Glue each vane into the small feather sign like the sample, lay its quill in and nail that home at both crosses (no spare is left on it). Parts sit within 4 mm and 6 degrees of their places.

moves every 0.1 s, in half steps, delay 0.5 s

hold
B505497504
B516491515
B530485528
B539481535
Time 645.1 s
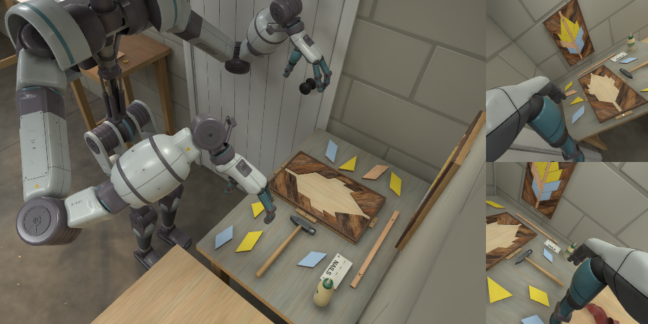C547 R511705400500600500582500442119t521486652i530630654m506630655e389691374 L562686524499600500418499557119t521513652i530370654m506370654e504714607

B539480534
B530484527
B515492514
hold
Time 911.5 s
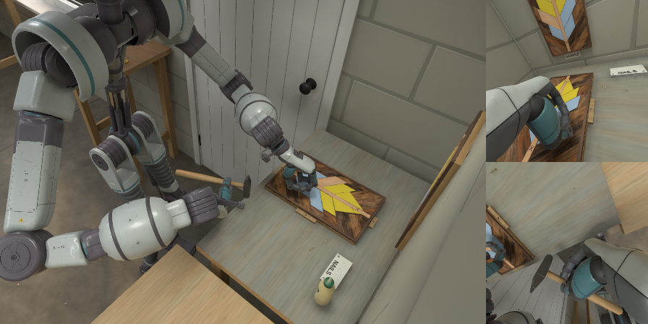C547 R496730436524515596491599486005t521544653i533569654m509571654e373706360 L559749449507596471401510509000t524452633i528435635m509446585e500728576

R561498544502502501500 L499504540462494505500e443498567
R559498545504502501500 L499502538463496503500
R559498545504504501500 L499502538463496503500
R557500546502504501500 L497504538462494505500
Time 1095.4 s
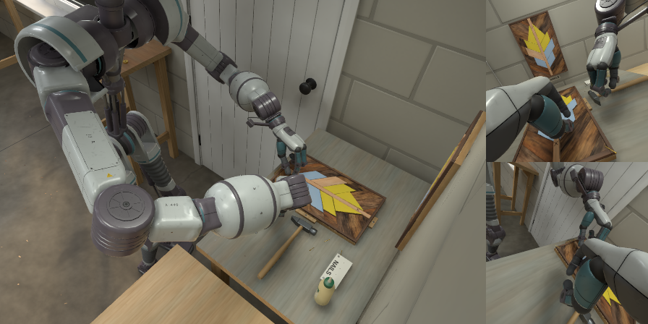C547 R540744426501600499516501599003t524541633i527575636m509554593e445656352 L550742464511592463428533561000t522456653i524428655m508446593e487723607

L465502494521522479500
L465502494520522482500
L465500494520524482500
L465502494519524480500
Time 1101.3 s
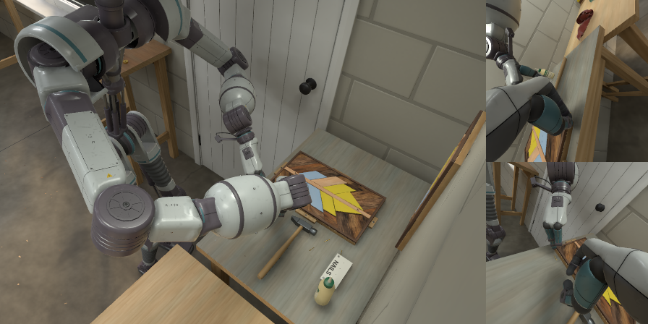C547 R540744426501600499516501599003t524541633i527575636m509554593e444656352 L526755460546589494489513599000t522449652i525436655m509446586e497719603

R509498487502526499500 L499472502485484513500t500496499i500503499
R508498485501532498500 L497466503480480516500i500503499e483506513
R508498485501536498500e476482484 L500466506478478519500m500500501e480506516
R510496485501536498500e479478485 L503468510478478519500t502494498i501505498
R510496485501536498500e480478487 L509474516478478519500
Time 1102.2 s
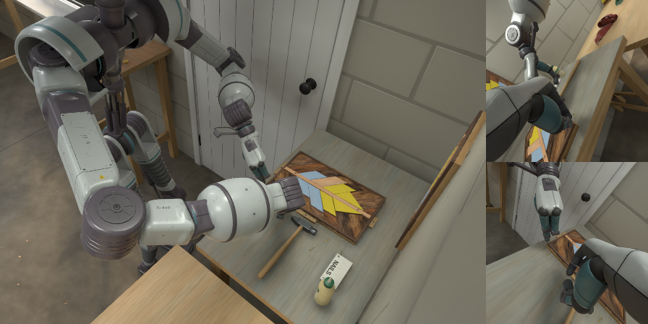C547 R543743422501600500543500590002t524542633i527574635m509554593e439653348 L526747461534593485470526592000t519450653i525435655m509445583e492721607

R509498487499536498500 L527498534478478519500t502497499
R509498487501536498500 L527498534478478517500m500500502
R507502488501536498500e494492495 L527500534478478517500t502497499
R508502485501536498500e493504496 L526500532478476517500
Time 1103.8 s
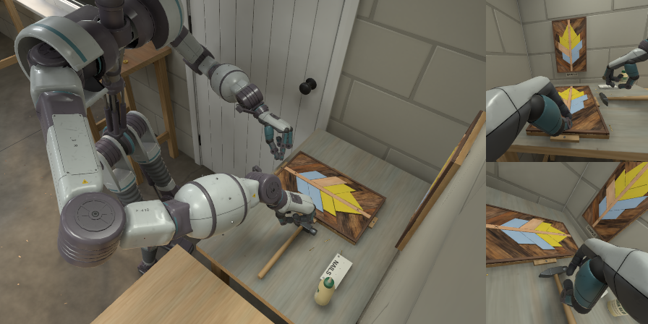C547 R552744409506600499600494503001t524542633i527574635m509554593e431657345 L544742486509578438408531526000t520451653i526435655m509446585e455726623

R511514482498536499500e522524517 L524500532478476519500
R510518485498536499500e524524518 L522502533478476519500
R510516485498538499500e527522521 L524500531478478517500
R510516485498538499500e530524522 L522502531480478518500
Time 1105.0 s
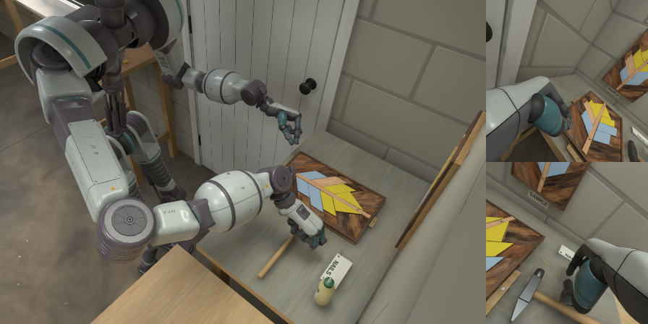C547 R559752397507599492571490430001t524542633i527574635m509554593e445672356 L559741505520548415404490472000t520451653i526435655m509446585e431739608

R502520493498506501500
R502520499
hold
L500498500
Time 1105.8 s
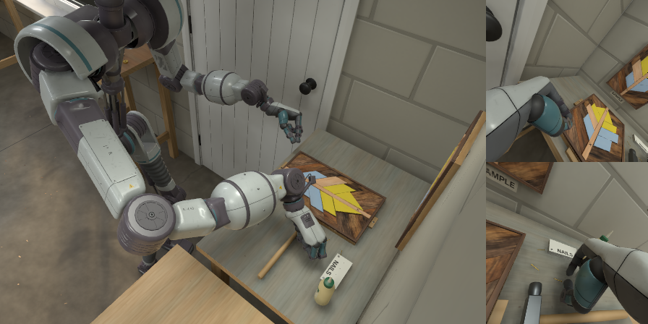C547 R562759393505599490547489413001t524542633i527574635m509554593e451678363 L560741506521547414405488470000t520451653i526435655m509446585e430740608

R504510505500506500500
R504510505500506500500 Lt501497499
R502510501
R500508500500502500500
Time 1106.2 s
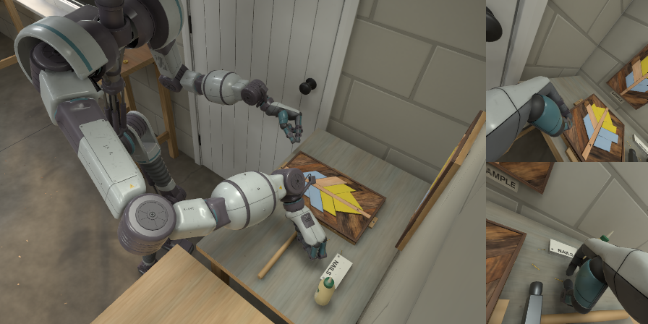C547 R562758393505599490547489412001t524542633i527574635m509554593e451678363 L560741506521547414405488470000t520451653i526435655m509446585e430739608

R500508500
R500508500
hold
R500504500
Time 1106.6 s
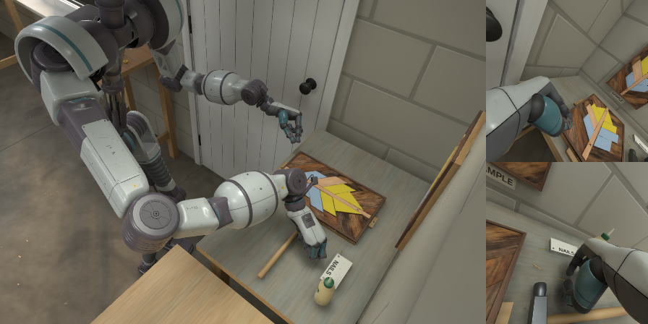C547 R563760394505599490543489411001t524542633i527574635m509554593e453680366 L560741506521547414405488470000t520451652i526435655m509446585e430740608

Rt500499501
hold
hold
R500504500t500499502
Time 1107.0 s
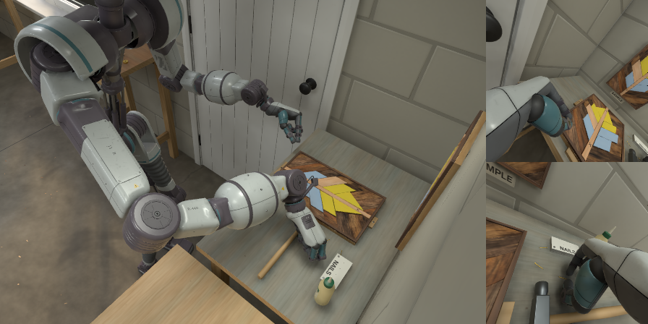C547 R563762394505599490543489410001t524543632i527574635m509554593e453680366 L560741506521547414405488470000t520451652i526435655m509446585e430739608

hold
R500506500t500498502
R500506500
hold
Rt500497502
Rt500498502i500499500
Rt500502501i500496500
Rt500504501i500495500
Ri500495500
Rt501503501i501495500
Rt500503500i500495500
Rt500503500
Rt500503500
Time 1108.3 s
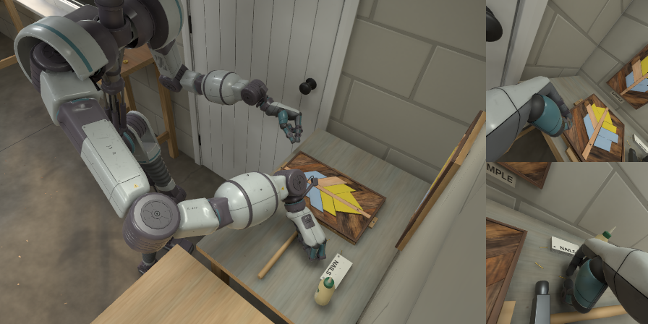C547 R562762395505599490543489410000t524545633i527572636m509554593e453680366 L559741506521547414405488470000t520451652i526435655m509446585e430739608

Rt500501499i500498499m500500499
Rt501502498i501497498m500500496
hold
Rt501502499m500500496
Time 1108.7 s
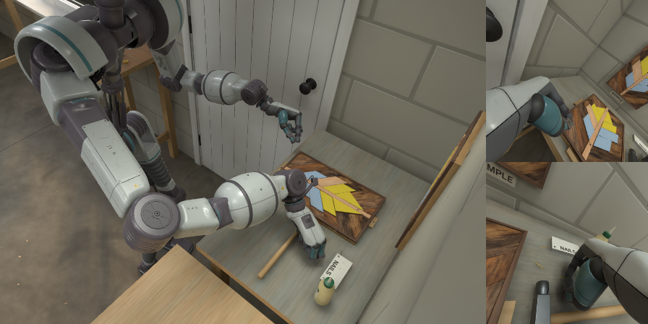C547 R563762394505599490543489410000t524549633i528566635m509554593e453680366 L560741506521547414405488470000t520451652i526435655m509446585e430739608

Rm500500496
hold
Rm500500496
hold
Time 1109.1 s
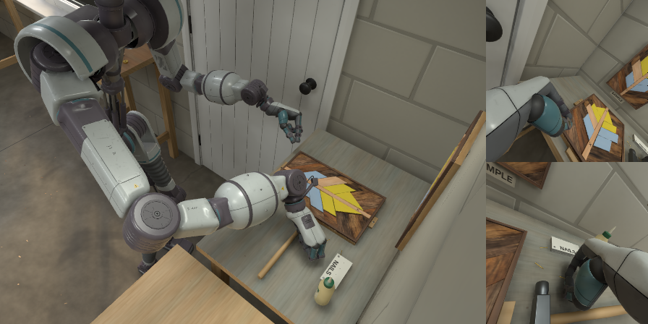C547 R563762394505599490543489410000t524549632i528565635m509554590e453681366 L560741506521547414405488470000t520451652i526435655m509446585e430739608

Rm500500496
hold
R501502502
R501498502 Li501501499
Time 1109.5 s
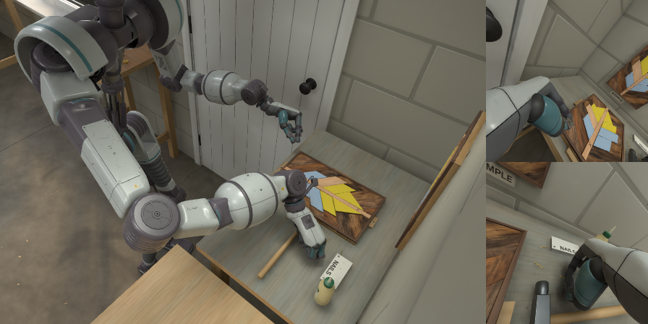C547 R563762394505599490543489410000t524550632i528565635m509554586e453681366 L560741506521547414405488470000t520451652i526435655m509446585e430739608

R500492500
R500486500t500501500i500498500m500501500
R500484500m500501502 Lt501498499
R500484500i500499500m500500503
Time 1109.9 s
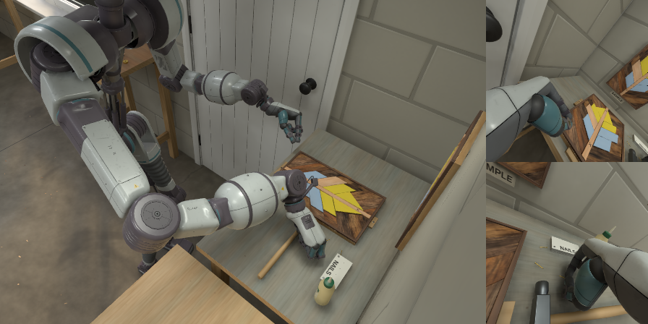C547 R563762394505599490543489410000t524550632i528565635m509554581e453681366 L560741506521547414405488470000t520451652i526435655m509446585e430739608

R500484500i500499499e503486495 Li500502500
R500482500m500500502
R500488500
hold
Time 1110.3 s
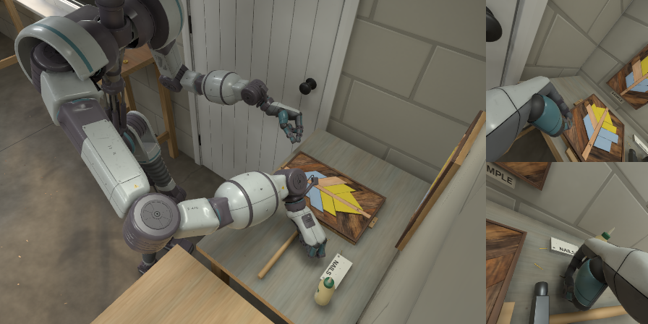C547 R563760394505599490543489410000t524549632i528565635m509555581e453680366 L560741506521547414405488470000t520451652i526435655m509446585e430739608

hold
R502490501494498508500
R505480503489498518500 Lt501497500
R511478509485496525500
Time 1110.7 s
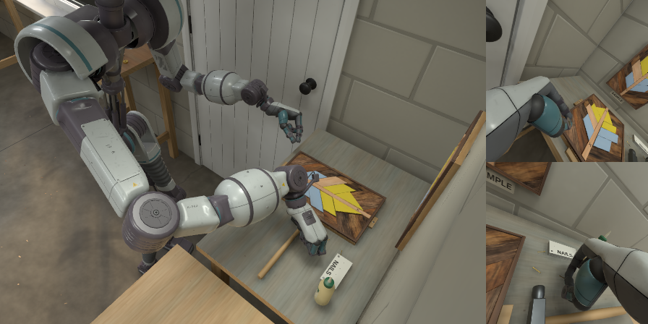C547 R563756394505599490543489410000t524549633i528565635m509555584e453677365 L560741506521547414405488470000t520451652i526435655m509446585e430739608

R515484516482496530500
R521486523480494531500 Li500502499
R525492528481494533500e574482566
R528498531480496531500e574484574
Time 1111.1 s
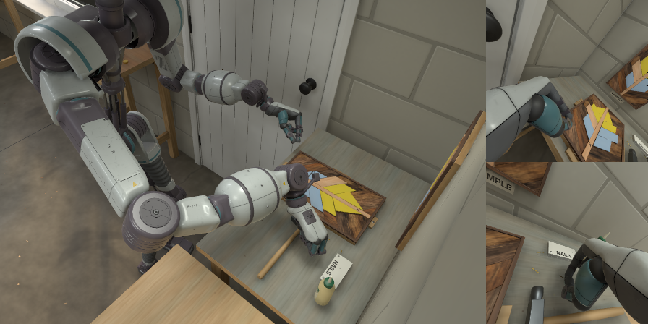C547 R563754394501599487544488411000t524549633i528565635m509555585e456676366 L560741506521547414405488470000t520451652i526435655m509446585e430740608

R531500533480496531500
R529500533480494531500
R529500533480494531500i500498500
R528502531480494531500i500498499
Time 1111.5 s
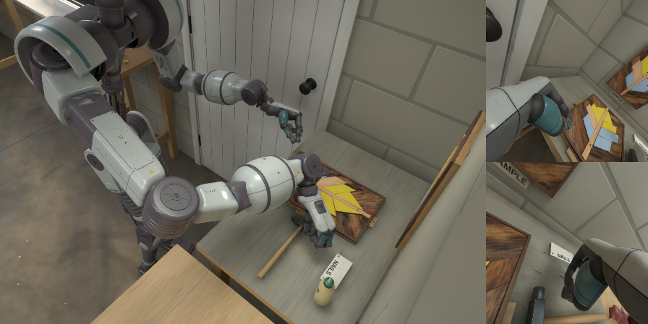C547 R565751397481595474550486414000t524549633i528565635m509555585e469672377 L560741506521547414405488470000t520451653i526435655m509446585e430740608

R528502531480494531500
R526502530481494528500t500502499m500500499
R523504527482496524500i500497499
R515508516488496516500t501503499m500500498e518522568
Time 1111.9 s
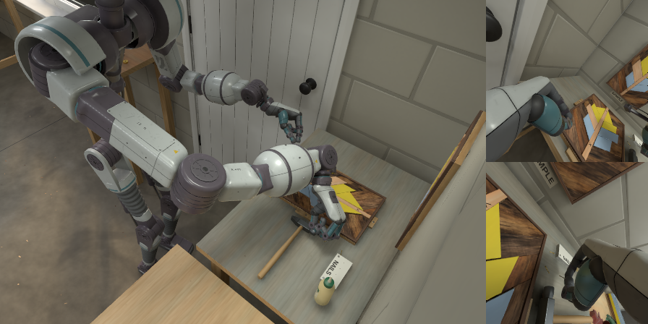C547 R570750404461583460556487418000t524549633i528565635m509555585e483671396 L560741506521547414405488470000t520451653i526435655m509446585e430740608

R507510510495496510500m500500498e504524541
R502516501i501497498m500500498e498522521
R500522500i500498499m500500499e496522514
R498518501t500502499m500500501e497516505
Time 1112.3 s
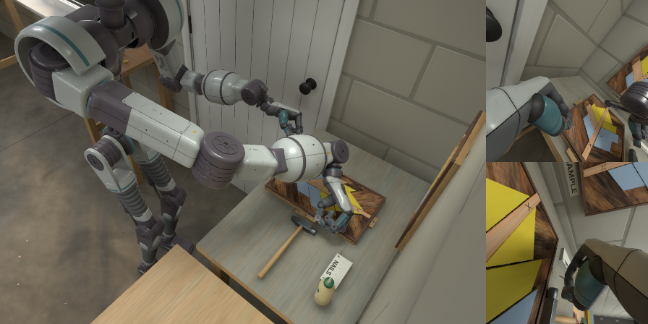C547 R575750410446566448561489422000t524549633i528564635m509555584e493672417 L560741506521547414405488470000t520451653i526435655m509446585e430740608

Rm500500502e500506500
Rm500500503
hold
R500502500
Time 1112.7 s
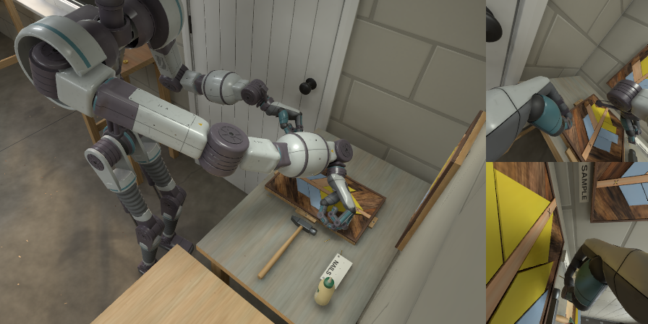C547 R577752411442560444563490423000t524549633i528564635m509555582e493677424 L560741506521547414405488470000t520451653i526435655m509446585e430739608

hold
hold
R503500503
R504500505e500512508
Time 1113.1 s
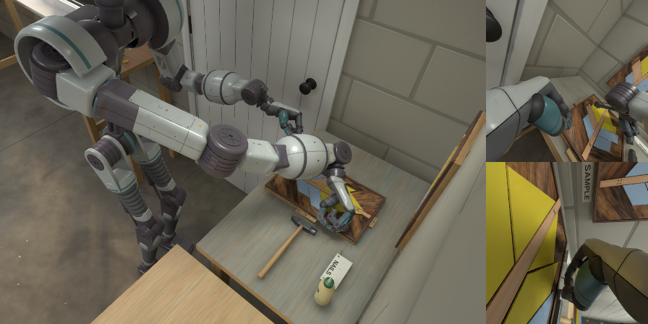C547 R577753411442560444563489423000t524549633i528564635m509555584e492678424 L560741506521547414405488470000t520451653i526435655m509446585e430739608

R504500505e498516507
R502500506e499510504
R506494505499500498500
R504494505502500493500
R503496503509498489500 Lt501498499
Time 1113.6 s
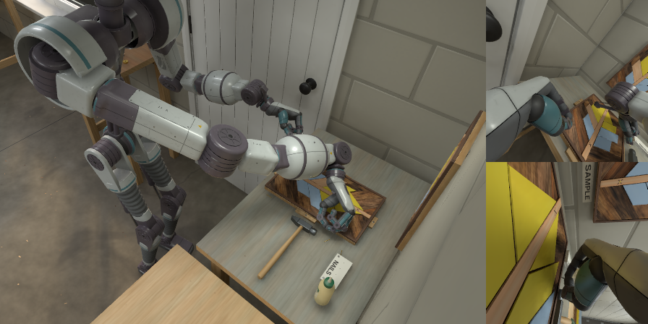C547 R577753412443560444563489423000t524549633i528564635m509555585e492679425 L560741506521547414405488470000t520451653i526435655m509446585e430739608

R501496502511498488500i500499499
R500496500511498488500
R500500500508500491500
R502500499503500495500
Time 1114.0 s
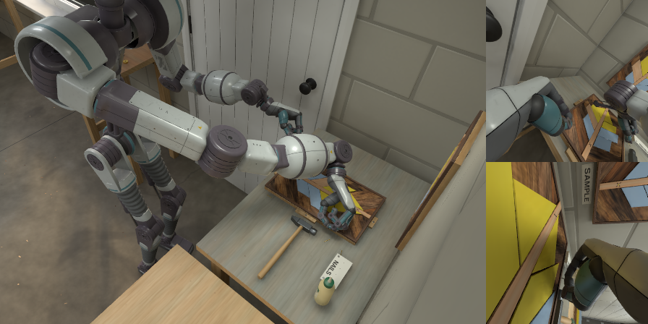C547 R578753413443560444563489423000t524549633i528564635m509555585e492679425 L560741506521547414405488470000t520451653i526435655m509446585e430739608

Rt501503499i501498499m500500499
Ri501497498
Rt501504499m500500498
R499498498501500498500t501502499i500498499
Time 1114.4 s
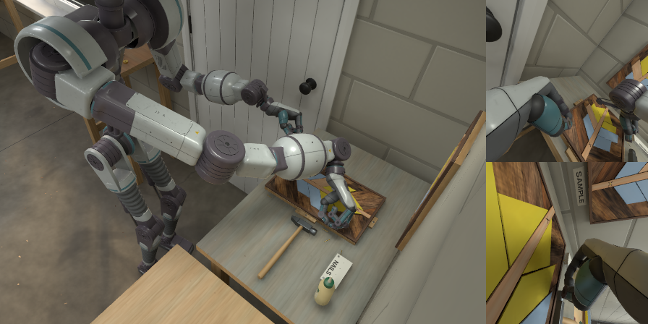C547 R578752414450569448564489424000t524549633i528565635m509555585e490679417 L560741506521547414405488470000t520451652i526435655m509446585e430739608

R498492499508500491500m500499500
R497486497514498483500t500501499m500500501
R493484492518496478500i500499499
R488486489522496475500m500500501
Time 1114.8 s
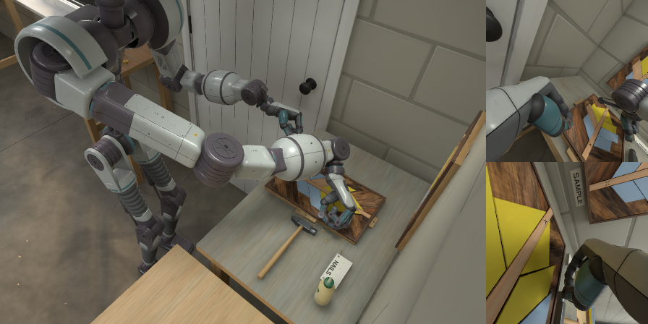C547 R579753414450570449563489424000t524549633i528565635m509555584e490679417 L560741506521547414405488470000t520451652i526435655m509446585e430739608

R485492484525496472500m500500501
R484496480525496472500e443506413
R481500478523498472500e441508420
R482500480523498472500
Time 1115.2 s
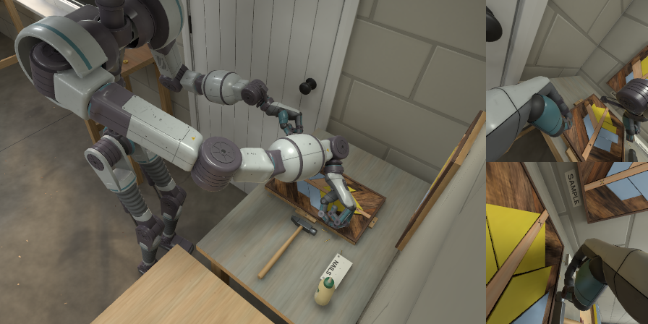C547 R579751414457577453564488424000t524549633i528565636m509555584e486678406 L560741506521547414405488470000t520451652i526435655m509446585e430739608

R480504481523496472500
R484500480522496475500
R485502484519498480500
R490500488512498486500
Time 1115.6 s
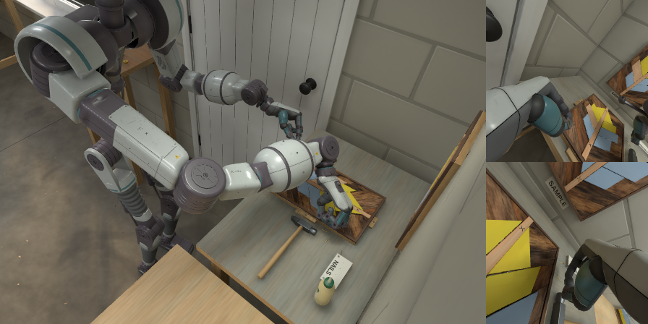C547 R577750411476591466564488424000t523549633i528566635m509555585e474680388 L560741506521547414405488470000t520451652i526435655m509446585e430739608

Rt501501499
R500500500501500498500
hold
hold
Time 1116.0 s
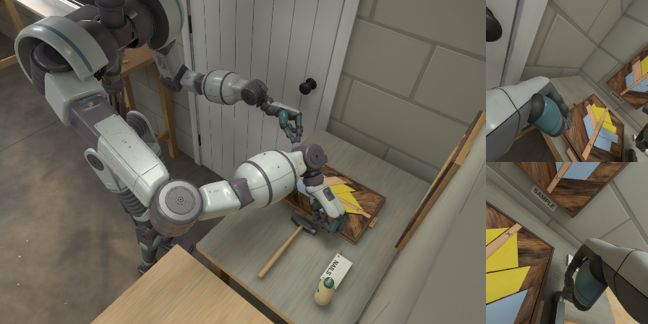C547 R574750407495598481564489424000t523549633i528566635m509555585e461684375 L560741506521547414405488470000t520451652i526435655m509446585e430739608

R507506496501510498500m500500501
R513510494503518497500t500498500i500502500m500500503
R517516495505526494500t500495500i499507500m500500506e521510527
R521518492504532493500t500493500i499509500m500500506e524512531
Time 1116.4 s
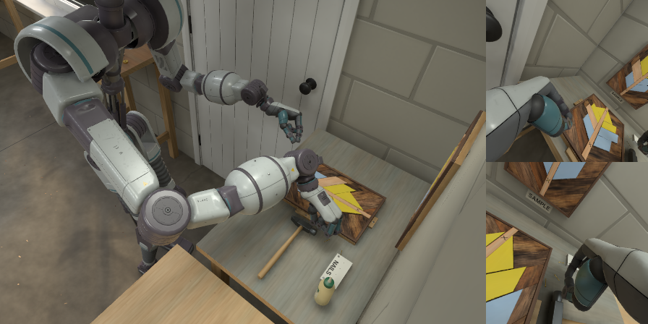C547 R573750407500599485563489424000t524549632i528565635m509555585e458684373 L560741506521547414405488470000t520451652i526435655m509446585e430740608

R521518492504530493500m499500505
R515518494503526495500t500498501
R511512495501518496500m500500501
R506512498501508498500
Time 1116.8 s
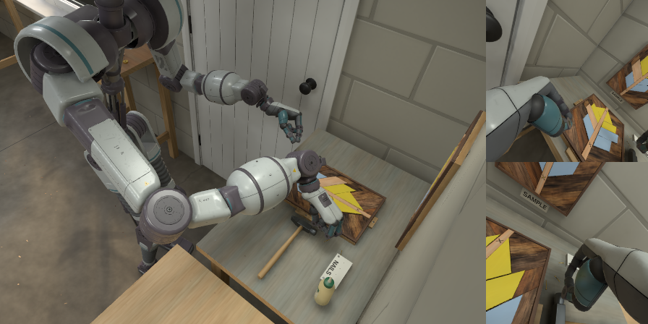C547 R575752406501599487556489418000t524548632i528567635m509555587e461686376 L560741506521547414405488470000t520451652i526435655m509446585e430740608

R502516499
R500514500
R500510500
hold
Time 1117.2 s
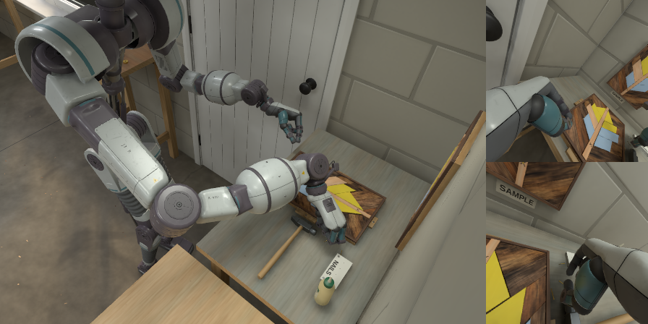C547 R579755404503599490537490408002t524542633i527575635m508554593e465689383 L560741506521547414405488470000t520451652i526435655m509446585e430740608

hold
hold
R501508502
R504514505
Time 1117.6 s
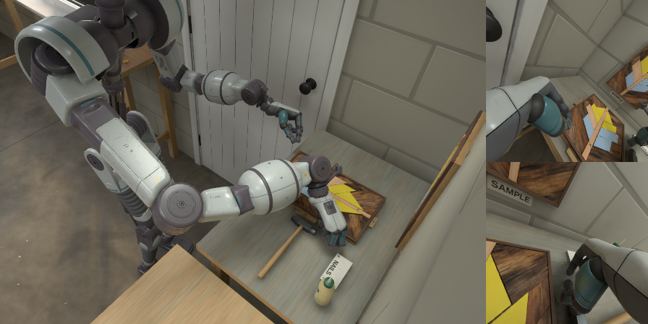C547 R579758404503599491535490407002t524542633i527575635m509554593e465691384 L560741506521547414405488470000t520451652i526435655m509446585e430740608

R506516505
R505512503
R502510501
R500510500
Rt501500500
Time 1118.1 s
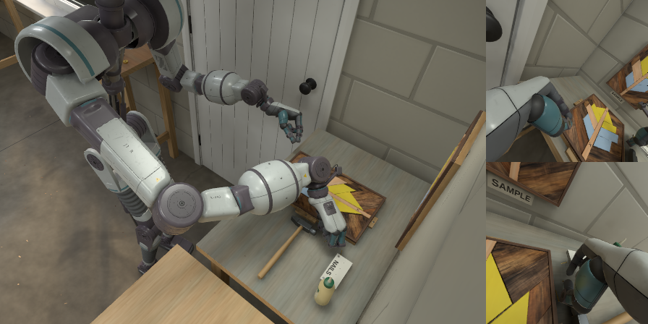C547 R579759404503599491536490407002t524542633i527575635m509554593e465691384 L560741506521547414405488470000t520451652i526435655m509446585e430740608

hold
hold
hold
hold
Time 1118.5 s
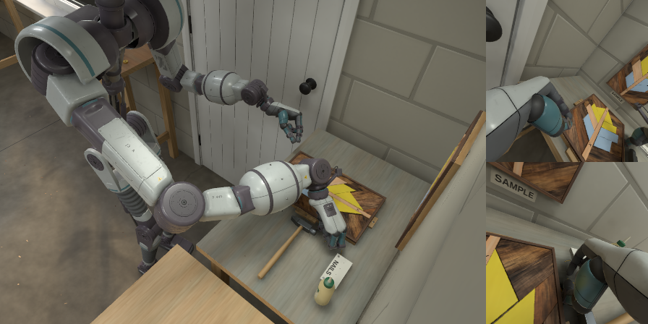C547 R580762405503600491536490407002t523542633i527575635m509554593e465692386 L560741506521547414405488470000t520451652i526435655m509446585e430740608

hold
R501506498t501500501
hold
hold
